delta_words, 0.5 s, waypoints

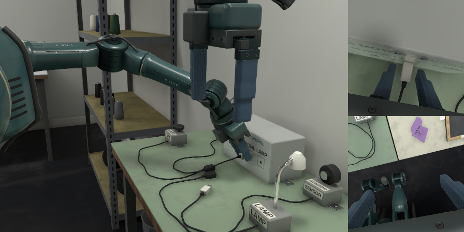R 58 106 433, 0 100 0, 36 0 -93, 110. L 197 371 882, 46 87 18, 36 0 -93, 34. Base. Camera 430, 0 28 96, 100 0 0

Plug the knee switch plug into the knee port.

L left 23 up 23 near 3 ccw 1 close 9 B500500500
